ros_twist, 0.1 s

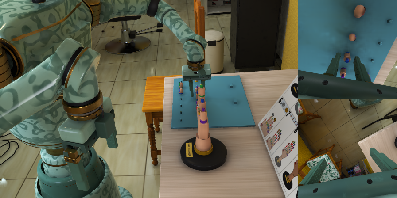R 440 -362 1044, 0 0 -100, 0 100 0, 110. L 461 343 784, 2 0 -100, -96 -27 -2, 34. Base. Camera 741 -744 1463, -36 77 -52, 93 36 -11

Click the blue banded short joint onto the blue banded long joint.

right_twist: {linear: {x: 0.000, y: 0.000, z: 0.000}, angular: {x: 0.00, y: 0.00, z: 0.00}}
right_gripper: {position: 0.110}
left_twist: {linear: {x: -0.002, y: 0.000, z: -0.016}, angular: {x: 0.00, y: 0.00, z: 0.00}}
left_gripper: {position: 0.034}
cmd_vel: {linear: {x: 0.000, y: 0.000}, angular: {z: 0.00}}
